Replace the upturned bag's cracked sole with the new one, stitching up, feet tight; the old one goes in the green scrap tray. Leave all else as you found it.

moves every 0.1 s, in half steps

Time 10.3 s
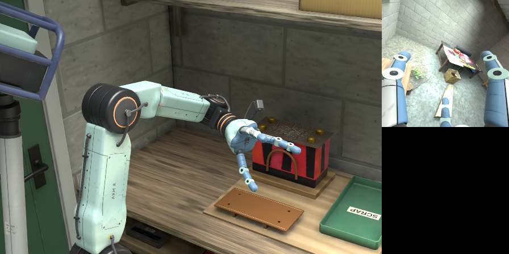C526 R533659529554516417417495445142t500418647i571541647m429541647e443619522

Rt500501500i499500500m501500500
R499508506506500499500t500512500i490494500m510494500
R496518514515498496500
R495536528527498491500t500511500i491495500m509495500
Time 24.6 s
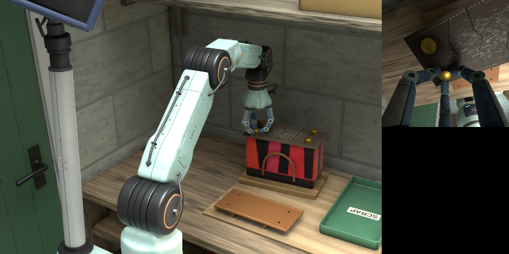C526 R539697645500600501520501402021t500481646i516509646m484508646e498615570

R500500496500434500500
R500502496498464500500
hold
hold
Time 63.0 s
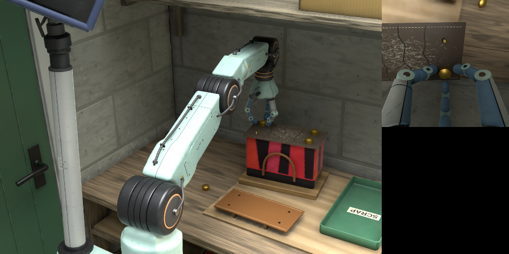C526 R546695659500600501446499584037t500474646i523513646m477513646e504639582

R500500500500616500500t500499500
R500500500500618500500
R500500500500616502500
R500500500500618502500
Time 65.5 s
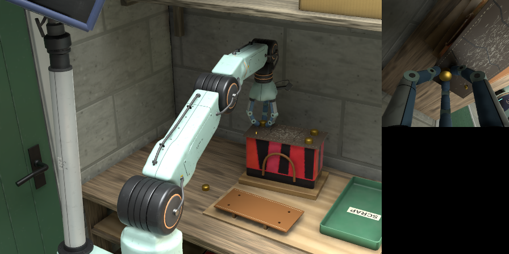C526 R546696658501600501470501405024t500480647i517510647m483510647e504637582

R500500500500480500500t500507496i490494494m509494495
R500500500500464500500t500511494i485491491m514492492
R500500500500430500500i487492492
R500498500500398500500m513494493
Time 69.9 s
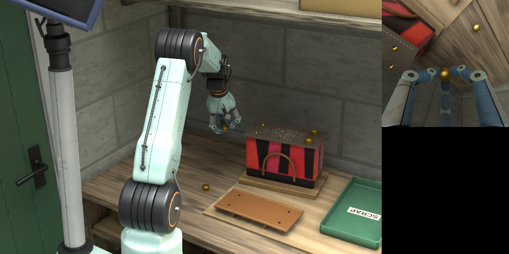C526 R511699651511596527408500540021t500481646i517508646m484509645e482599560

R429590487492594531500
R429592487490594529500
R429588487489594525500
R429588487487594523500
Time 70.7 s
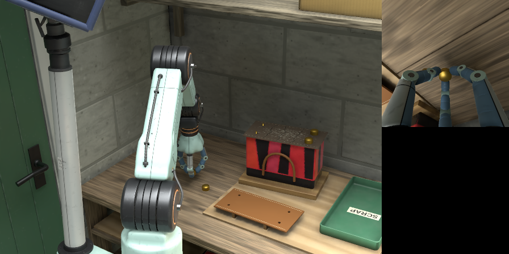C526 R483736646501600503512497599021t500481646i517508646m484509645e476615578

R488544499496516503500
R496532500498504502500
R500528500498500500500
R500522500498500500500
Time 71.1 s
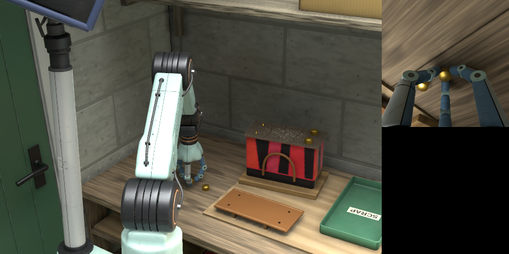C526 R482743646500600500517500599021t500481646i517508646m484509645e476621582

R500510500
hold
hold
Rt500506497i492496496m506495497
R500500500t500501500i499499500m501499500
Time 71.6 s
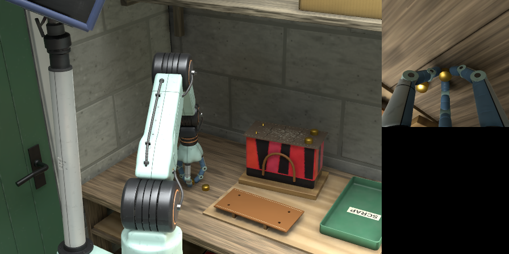C526 R482744646500600500517500599021t500481645i517509646m484509645e476621583

R500498500t500498500i502501500m499501500
R500494500t500496500i503502500m497502500
R500482500502506500500t500495500i505503500m495503500
R502466500506516499500t500494500i505503500m494504500
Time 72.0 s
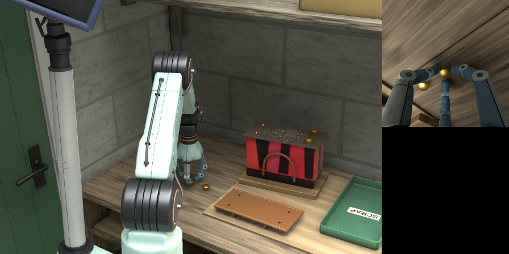C526 R482742646500600501518499598028t500477646i519510646m482511646e476620582

R513442495510532497500t500496501m495503501
R525424491512550499500i502502501
R544412487516572500500
R558410485518586502500
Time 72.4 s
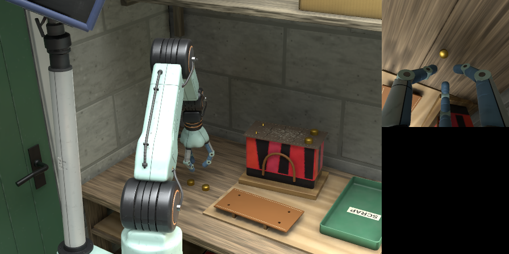C526 R488727644503599510553490584038t500473647i523513647m477513646e477608572

R564408484518590504500
R567406482519592506500
R565408482519590510500
R564410484521590513500
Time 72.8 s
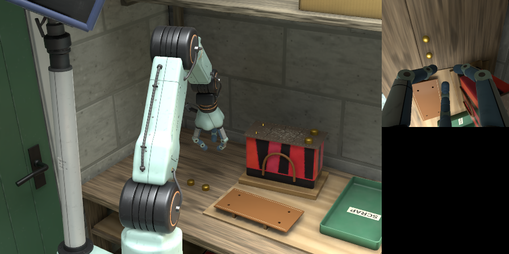C526 R502706641508597521594486530038t500473647i523513647m477513647e479597558

R570414484520592515500
R577420481520594519500
R587434478517596522500
R597450477513596524500
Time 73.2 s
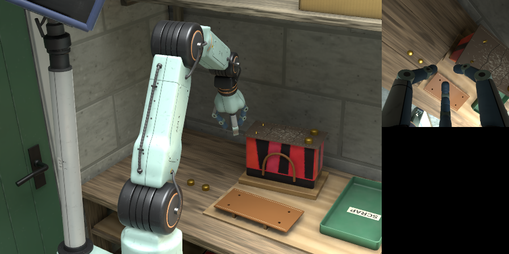C526 R522688636512595529588503452038t500473647i523513647m477513647e481591547

R606472476507596525500
R612490475501594526500
R614500475499592526500
R614502475497592524500
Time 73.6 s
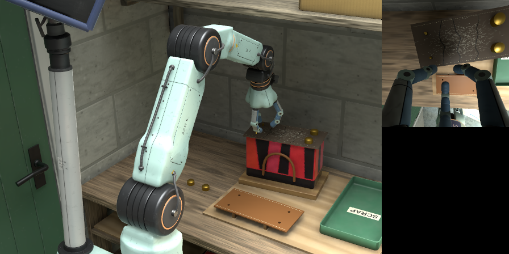C526 R546685631511597521534517408038t500473647i523513647m477513647e491595549

R612504475496590520500
R612506475496590518500
R601504478496582514500
R589504480495574511500
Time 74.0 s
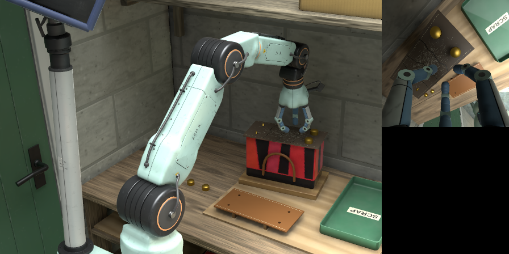C526 R569686625509599512470514406038t500473647i523513647m477513647e504605554

R566502484495556507500
R543502491498536504500
R521500496500518500500
hold
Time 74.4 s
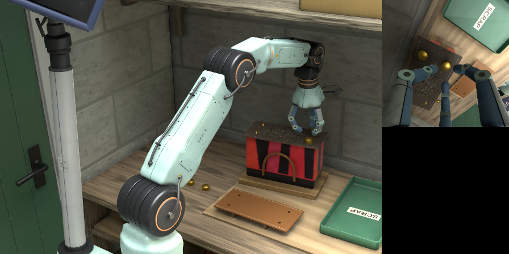C526 R577687623508599508448511415038t500473647i523513647m477513647e511612557

R500500500
hold
R500502500498500502500
R502512502493504507500
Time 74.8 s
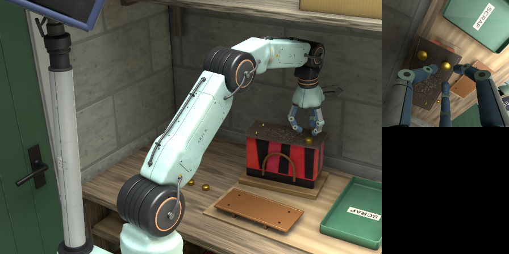C526 R577687623507599507448510415038t500473647i523513647m477513647e511612557

R503526506489506511500
R505536507489506511500
R503536504493506509500
R502532500
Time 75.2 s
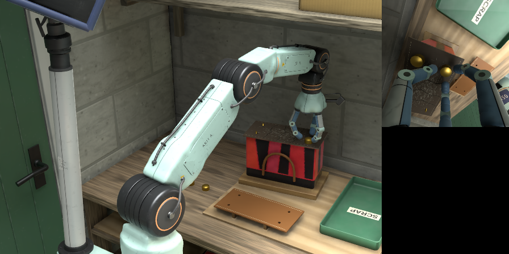C526 R577694624500600500444500417038t500473647i523513647m477513647e516622562

R500524500
R500514500498500500500
hold
hold
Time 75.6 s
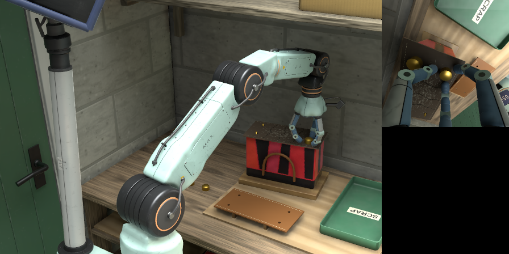C526 R578697624500600499443499417037t500473647i523513647m477513647e517623563

hold
Rt500506500i495497500m505497500
Rt500504499i497498499m503498499
Rt500509497i489494496m511494496
Rt500514494i482490491m517490491
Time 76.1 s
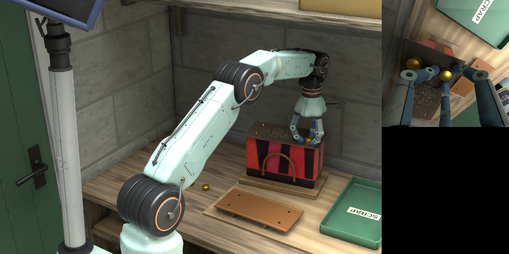C526 R578697624500600499444499417028t500478646i519511646m481511646e517623563

Rt500514494i482489490m518490491
Rt500509496i486492493m512493494
Rt500506498i490494495m509495496
hold
Rt500507497
Ri489493495m510494496
R498500498
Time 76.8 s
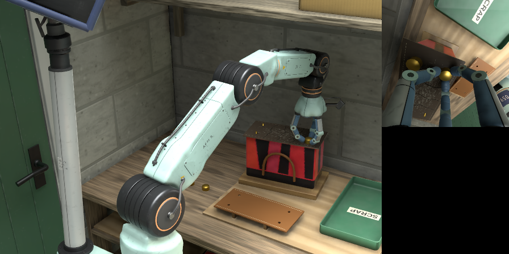C526 R578697624500600499444500417022t500481645i516510645m484509645e517623563

R493500489t500508497i488493494m511494495
R489500476t500509496m511494494
R484502468t500512494i487494493m512495493
R482502466t500515493i486495493m514496493
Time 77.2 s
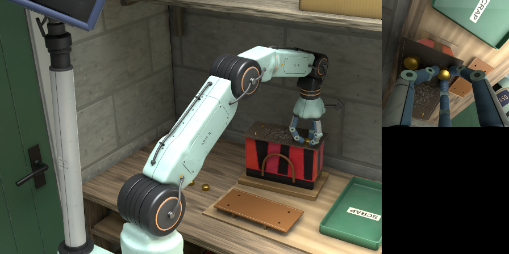C526 R576696621501600500444500417021t500478646i516507645m484506644e515618560

hold
R495502493
Ri487494493
hold
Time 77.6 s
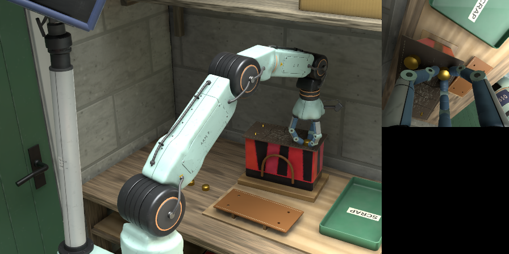C526 R575697620501600500443500418021t500478646i515507645m484506644e514617559

R497500494
hold
hold
R497500494500490500500
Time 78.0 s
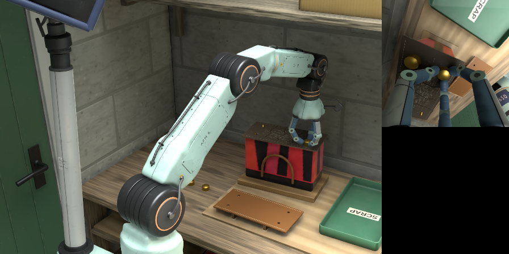C526 R575697620500600500444500417021t500478646i515507645m484506644e514617559

R497500494500478500500i488493493m513497494
R497500494500466502500
R495502493498454502500
R495502493498436500500
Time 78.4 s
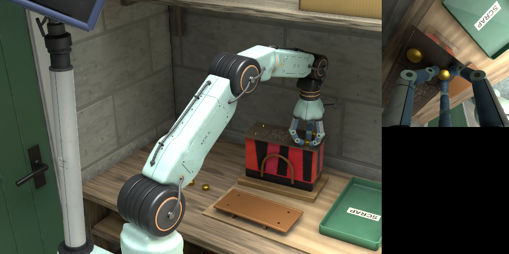C526 R575697619500600500464500407021t500478646i516507645m485506644e514617559

R497500496500426500500
R497500496500450500500t500516493m511496495
R497500496500480500500
hold
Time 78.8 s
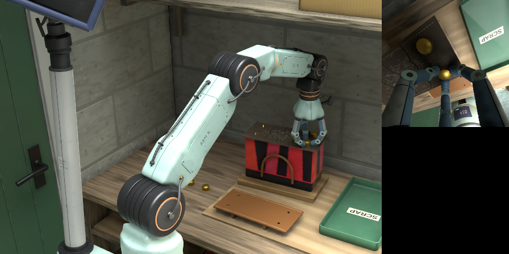C526 R575697619501600500499500400021t500479646i518507645m486508644e514616559

Ri485493493m509494495
R497500496500494502500
R497500496500470502500
R497502496498442500500
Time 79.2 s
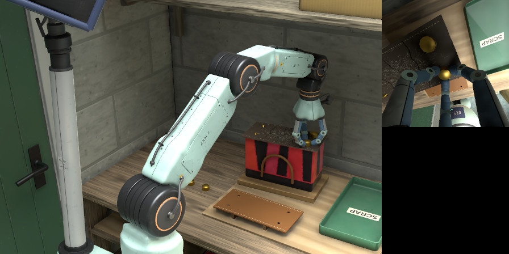C526 R575697619500600500514500401021t500479646i518507645m486508644e514616559

R497500496498416500500
R497500496500396500500t500514493i485494493m508494496
R497502496500386502500
R497500496500386502500i484493492m507492496
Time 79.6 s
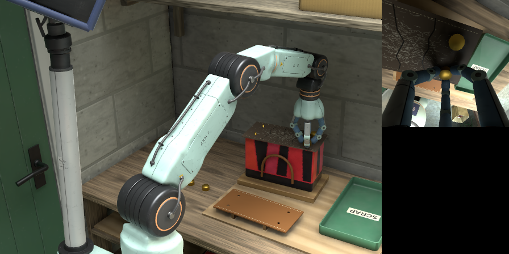C526 R575696619501600500578500438021t500481645i518509646m486509644e514616559

R497500496500388500500
R495502495500386500500
R495502495500386500500
R495502495500386502500t500511495i485490492m509491494
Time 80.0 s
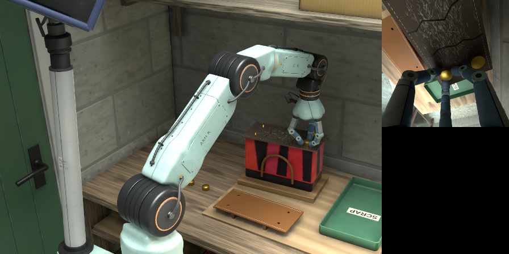C526 R575696620501600501598499518021t500482644i517511646m485509645e514616559

R497500494500384502500i485488491
R497500494500386500500
R495502493500386500500i486487491m511490493
R495502495498388500500
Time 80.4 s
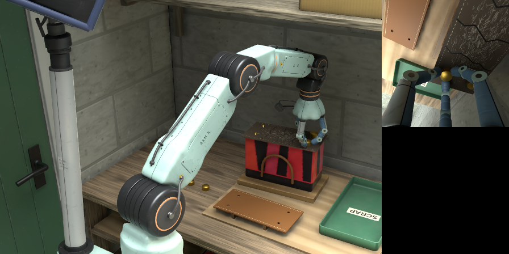C526 R575696619501600501552499585021t500483644i516512645m483510645e514616559

R497502496498386502500t500508496m513490493
R497500496498386502500i487487492
R497500494500388500500
R497502494500386500500i489488493
